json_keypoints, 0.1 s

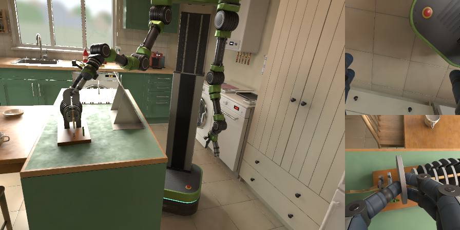R 731 -459 1127, 23 -52 -82, -84 -54 11, 0, tips 0 -8 145, 12 9 146, -12 9 146. L 145 266 628, 8 5 -100, -82 -56 -10, 126, tips 0 75 145, 12 -74 147, -12 -74 147. Base. Camera 1662 182 1427, -93 -15 -34, -19 98 9
{"right": {"points": [704.0, -395.9, 1225.4, 739.5, -453.3, 1125.7, 722.8, -464.0, 1127.9], "thumb": [0.0, -8.2, 144.6], "index": [11.5, 8.7, 145.9], "middle": [-11.5, 8.8, 145.7]}, "left": {"points": [135.3, 259.3, 747.7, 84.8, 224.7, 621.3, 204.8, 306.9, 635.3], "thumb": [0.0, 75.2, 145.4], "index": [11.5, -74.1, 146.5], "middle": [-11.5, -74.1, 146.5]}, "base": [0.0, 0.0, 0.000]}

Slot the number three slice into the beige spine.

{"right": {"points": [704.1, -396.2, 1219.2, 739.7, -453.5, 1119.5, 723.0, -464.2, 1121.7], "thumb": [0.0, 13.0, 133.4], "index": [11.5, -9.2, 136.5], "middle": [-11.5, -9.9, 136.0]}, "left": {"points": [135.2, 259.1, 747.9, 84.7, 224.6, 621.5, 204.7, 306.7, 635.5]}, "base": [0.1, 0.1, 0.000]}
